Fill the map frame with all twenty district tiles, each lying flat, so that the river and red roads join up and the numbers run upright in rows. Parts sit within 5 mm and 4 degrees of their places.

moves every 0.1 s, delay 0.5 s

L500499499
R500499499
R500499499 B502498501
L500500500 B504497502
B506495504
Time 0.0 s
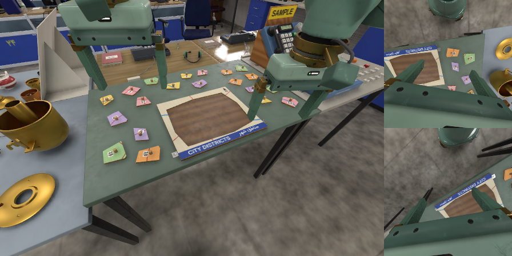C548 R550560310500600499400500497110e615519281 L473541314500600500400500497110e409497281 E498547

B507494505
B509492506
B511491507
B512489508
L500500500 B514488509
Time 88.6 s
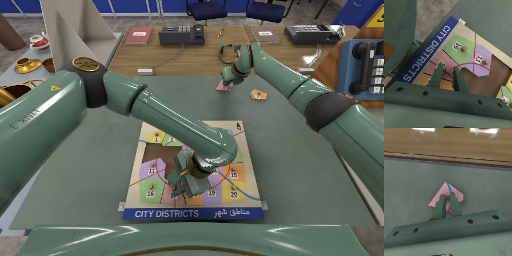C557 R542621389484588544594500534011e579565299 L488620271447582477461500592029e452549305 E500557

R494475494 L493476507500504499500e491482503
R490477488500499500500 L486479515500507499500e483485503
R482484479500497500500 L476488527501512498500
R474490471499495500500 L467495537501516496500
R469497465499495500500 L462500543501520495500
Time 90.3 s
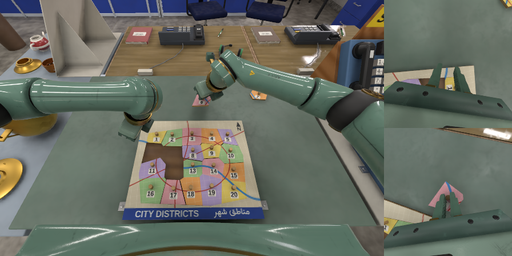C557 R509610352477589540586500551011e586562298 L448610319462592513536501593029e397558290 E500557

R466499461500494500500e473488508 L463499540497523497500
R467500461500494500500e470487507 L463499539497523497500
R467499461499494500500e468489506 L462499538497523497500
R469499463499495500500e467487505 L462499537497522498500
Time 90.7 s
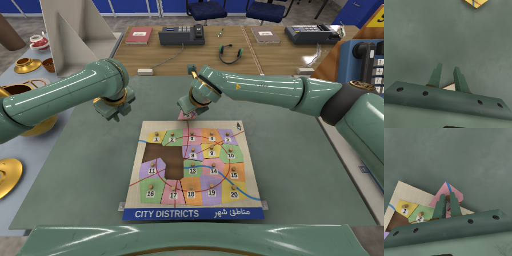C557 R496610338474588539583499556011e582559301 L434610335473594519560501580029e390564282 E500557

R472500466500496500500e468489502 L463500535497521498500
R477504472500496501500e473491500 L468505530497518499500
R481509477500496501500e477495499 L473511525498515500500
R488512486e484501499 L480514518498512500500
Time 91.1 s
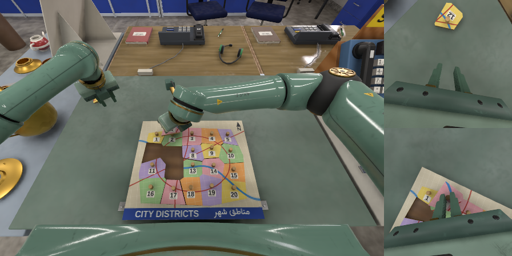C557 R481610320471588536577499563011e567553305 L416610353486597520585501553029e389566280 E500557

R493512491 L485513513499508500500
R497510495 L492510507500504500500
R499506498500499500500 L498506503
L500503501
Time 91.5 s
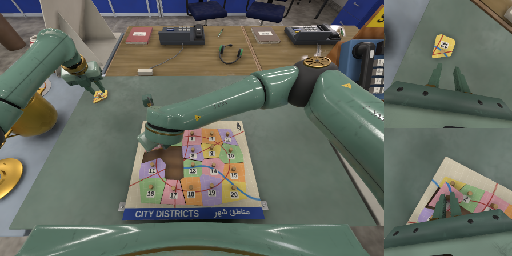C557 R471611308469589535574499568011e557549305 L403611365495598517596500529029e393564285 E500557

R501501500 L501502500
hold
hold
L500500499500501500500
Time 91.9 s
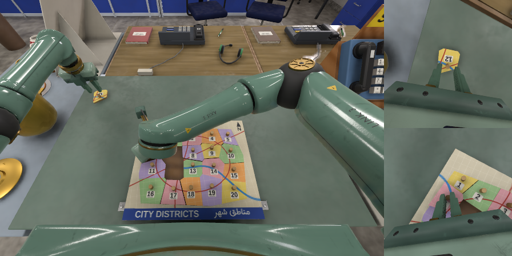C557 R467616303468588534572500569011e552550304 L397616370498599515599500517029e398562289 E500557

hold
L500499500
hold
hold
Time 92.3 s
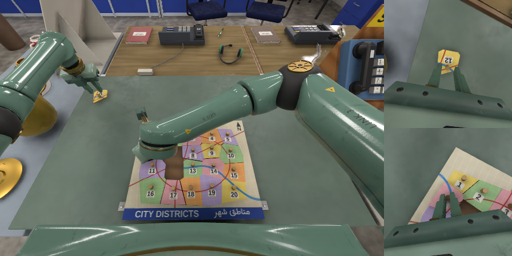C557 R467617303468588534572500570011e552551305 L397617371498599516599500517029e399563290 E500557

R500499499 L501502498
R501500498 L501504497500499500500
R501503498 L501507497
R501507499e497498500 L501507499
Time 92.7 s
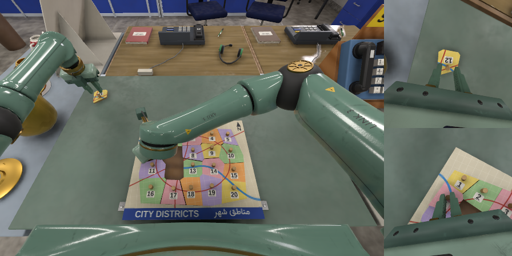C557 R467617303468588534572500570011e552551304 L397617371498599516599500516029e399563290 E500557

R500507500e495495500 L501508499
R499504500e495494500 L500508499
R499502499 L500506499
R500501499 L500504500
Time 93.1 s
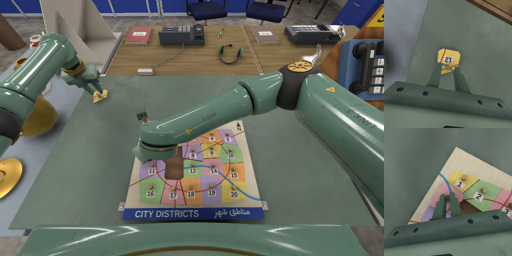C557 R467617303468588534572500570011e553551304 L397619370498599516599500517029e399564289 E500557

hold
hold
hold
hold
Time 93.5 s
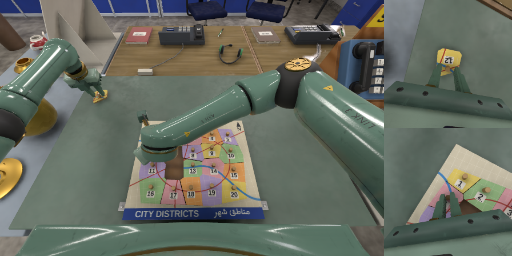C557 R467620303468588534572500569011e551550305 L397623370498599515599500517029e399565289 E500557

R500500500500500500518 L500499499500500500471
hold
R500500499 L500500500
L500500500
R500497499 L500498500
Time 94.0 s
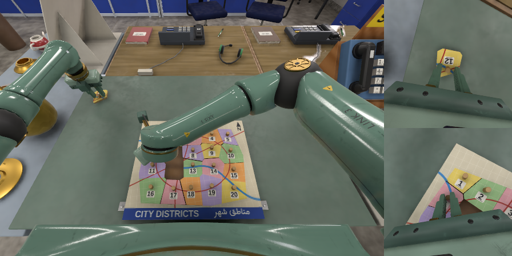C557 R467620303468588534572500570011e551550305 L397623370498599515599500517029e400565289 E500557

R500489500 L500489499
R502479501 L502479498500498500500
R509476505500500499500 L507476492500493500500
R519479511499501499500 L514477486500486500500
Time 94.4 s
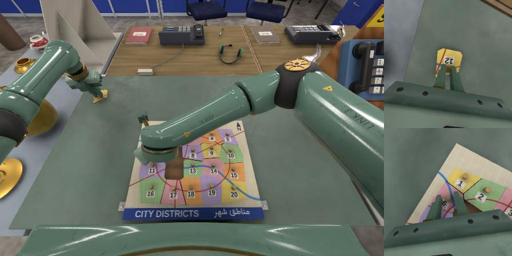C557 R467620303468588534572500570029e551550305 L397623370498599515599500517011e400565289 E500557

R532487520498501498500 L524482477500476499500
R544495529497501497500 L533486468500466499500
R552499534497501497500 L540492460499459498500e486499488
R557500536497501497500 L544498456499456498500
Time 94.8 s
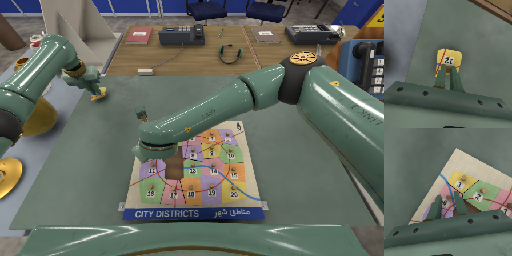C557 R468613304468589534572499570029e553545305 L398617369497599516598500521011e397564288 E500557

R559500537497501497500 L546501454499454498500
R559500538497501497500 L546501453498454498500
R559500538496501497500 L547501452498453499500
R559500537496501496500 L548501452498453499500
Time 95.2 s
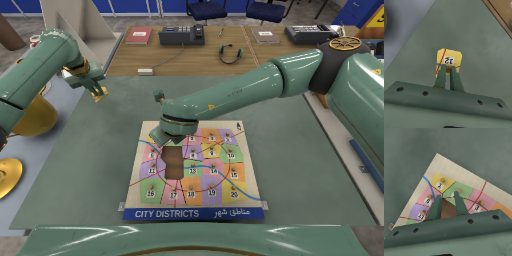C557 R482610313471591531573500569029e565542306 L408610360491598515584500555011e392565283 E500557

R559500537497502496500 L549501452498453499500
R559500537497502496500 L550500452498453499500
R559500537497501496500 L552500452498453499500
R559499537496501497500 L553500452498453499500
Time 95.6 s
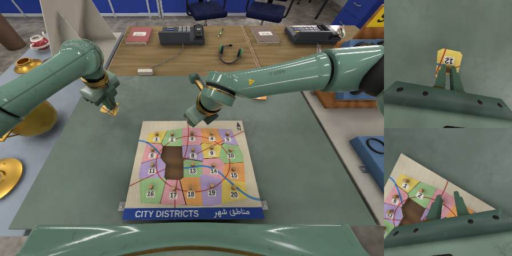C557 R509610331475593526573500568029e591539301 L429610339484599506525499597011e389562282 E500557

R559499537496501497500 L553500453498454499500
R559499537497501496500 L554500454499454500500
R557500535497501496500 L552500459499457500500
R555501533497501497500 L548500463499460499500e528499515
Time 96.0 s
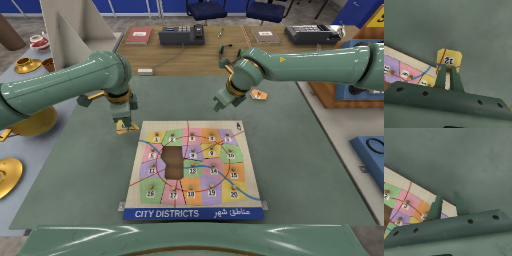C557 R531610344480595522575500566029e601538296 L447610322484599496467499594011e392557287 E500557

R548505530498501497500 L540505469499466498500e524506510
R538510524498501497500 L532511476499474499500e520510506
R528513518 L522513484499483499500
R520513513499500498500 L514513490499489499500
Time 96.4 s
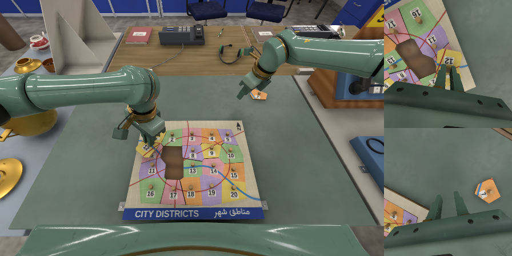C557 R555610360484597517576501565029e605537293 L469610304489599487417498555011e402552295 E500557

R511510507500500498500 L507510495500494499500
R504506503 L502506498
R501503500 L500503499
hold
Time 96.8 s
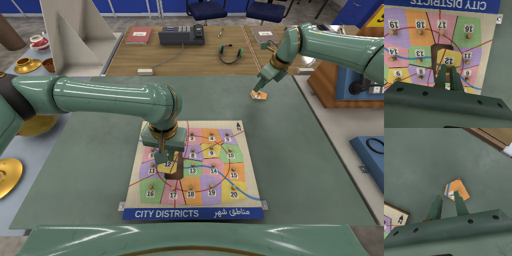C557 R576614372487598513577502564029e599541296 L485614291497598483401499512011e414555300 E500557

R499500500 L500500500
R499500500
hold
hold
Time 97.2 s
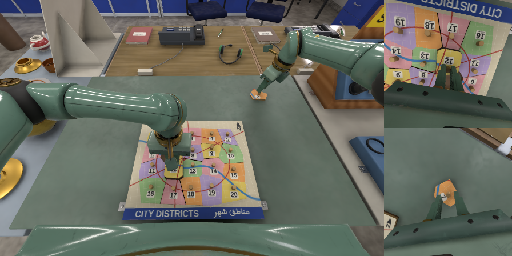C557 R579617374488598513577501564029e597544298 L487617290498598482400500507011e415557300 E500557

R500501499
R500504499 L501500499
R500506499 L501503499
R500507500 L500507499
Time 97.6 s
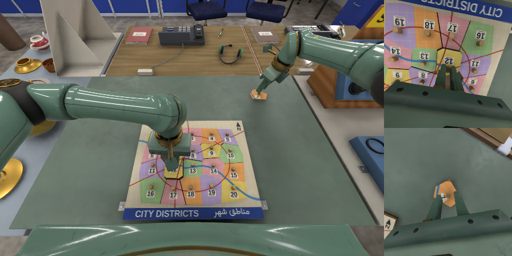C557 R578617374488598513577501564029e596544298 L487618290499598482400500507011e415557300 E500557

R500507500 L500507498
R500507499 L500504497
R500505499 L500502497
R500503500500501500471 L500502499500500500518
hold
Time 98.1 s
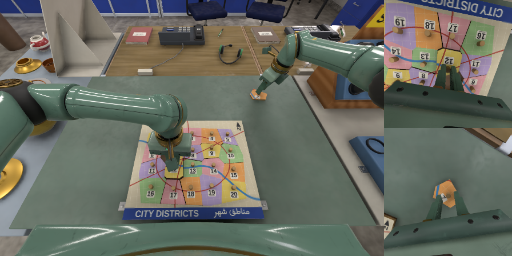C557 R579619374488598513577500564029e596545298 L487619290498598482400500507011e416558300 E500557

R499500499500500500500
R500500499
R500498500 L500498499
R500489500 L499489499
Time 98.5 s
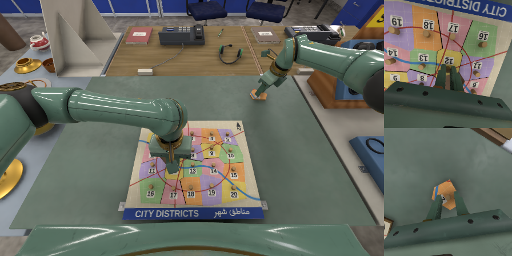C557 R579622374488598513577501564026e595547298 L487621290498598482400500507011e416559300 E500557

R498479499 L498479500500501500500
R492475493500499500500 L493476500500504500500
R484477486500497500500 L486478501501507500500
R472483478500495500500 L475483503501512500500e479489494
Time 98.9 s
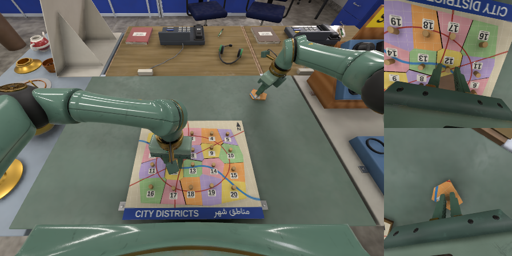C557 R579622374488598513577501564010e595547298 L487621290498598482400500507029e416559300 E500557

R461488470499494501500 L466487504502516500500e471494489
R452493463499493501500e509487495 L460490505502519500500e465496484
R448497460499492500500 L457492505503521499500
R446499459499492500500 L456493505502523499500
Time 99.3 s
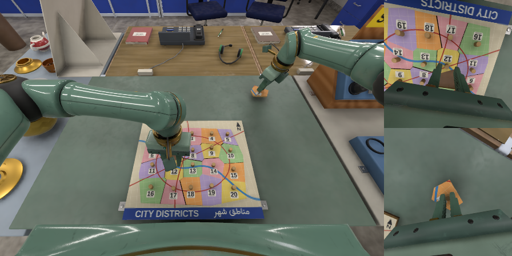C557 R576615372489598513576500565010e600541296 L485613290498598483401500511029e413552300 E500557

R446500458499492501500 L456493506502523500500
R447500459500491501500 L457492507503522500500
R447500459500491500500 L458493506503522499500
R446499458499491500500 L458493506502523499500
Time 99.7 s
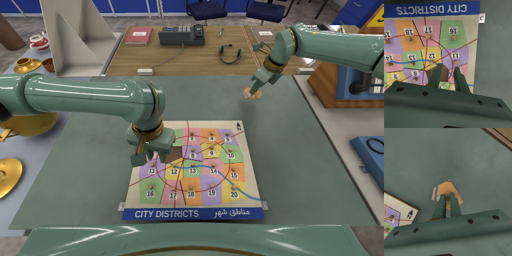C557 R562610362488598512571500570010e604536294 L473608291496599486405500530029e403550296 E500557

R446499459499492500500 L458493506502522499500
R447500459499492501500 L459492506502522498500
R448500459500492501500 L460493505502522498500
R448499459500491500500 L460493505502522498500
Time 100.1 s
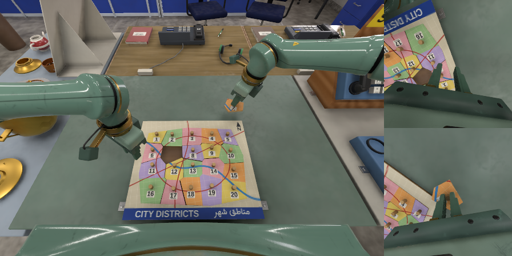C557 R541610345486598511562500578010e602534295 L455605294494599491419500559029e387548285 E500557

R448499460500492500500 L461493505501522498500
R452499462500492500500 L463493505501521498500
R457501465500493501500 L466493504501520499500
R464505470500494501500 L471494503501517499500
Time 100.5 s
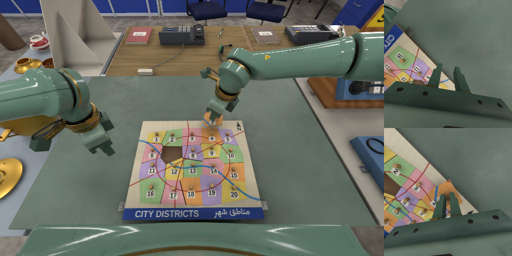C557 R516610326485599508551501586010e588534302 L435601298495600497446500584029e372546264 E500557

R471510477499496501500 L477495502501513499500
R481513485499497500500 L484497502501509499500
R488513491500498500500 L490498501500506500500
R495509496
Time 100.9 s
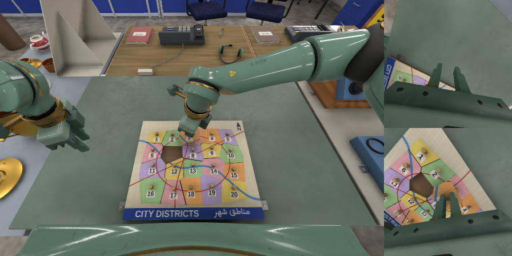C557 R497610312485599507542500591010e575534305 L421599299498600499470501595029e367543253 E500557

R499506498
hold
R500501500
R500500500
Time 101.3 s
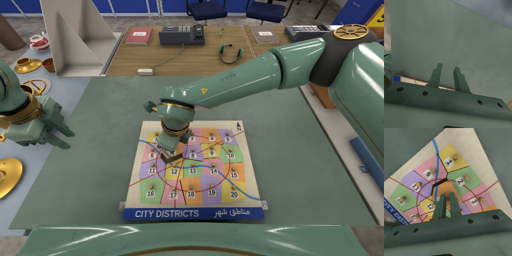C557 R485614302485599505536501593010e562538306 L411597301500600500490500599029e364540244 E500557

hold
hold
R501501499
R502502499
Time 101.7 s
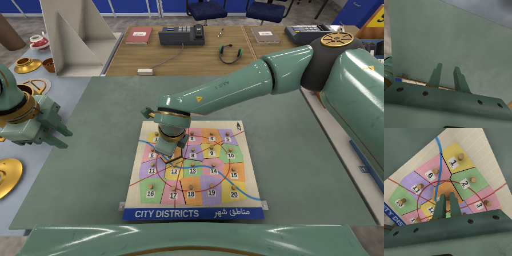C557 R483617301484599505535500594010e560540306 L410597301500600500492500600029e364540244 E500557

R501505499
R501507499
R500507499
R500504500
R500502500
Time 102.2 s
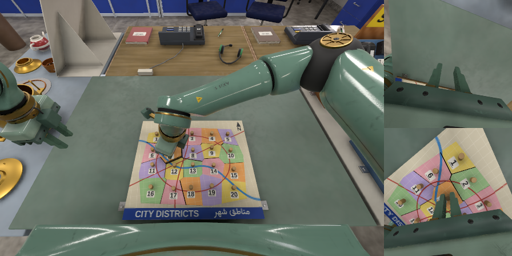C557 R483618301484599505535500594010e560540306 L410597301500600500492500600029e364540244 E500557

R500502499500500501518
R500501499
R500500500500500500500
hold
